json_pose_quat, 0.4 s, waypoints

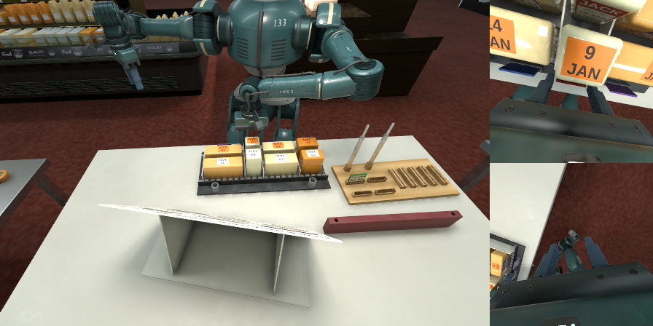R 300 -421 231, 0 1 -100, -59 -81 -1, 49. L 345 9 60, 0 0 -100, 25 -97 0, 61. Base. Camera 947 125 595, -67 -16 -73, -21 98 -2
{"right": {"position": [0.300, -0.421, 0.231], "rotation": [0.003, -0.951, 0.311, 0.001], "gripper": 0.049}, "left": {"position": [0.345, 0.009, 0.060], "rotation": [0.001, -0.992, -0.128, -0.002], "gripper": 0.061}, "base": [0.000, 0.000, 0.000]}

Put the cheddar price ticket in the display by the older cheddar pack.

{"right": {"position": [0.300, -0.421, 0.232]}, "left": {"position": [0.357, 0.018, 0.137], "rotation": [0.001, -0.997, -0.082, -0.002]}}
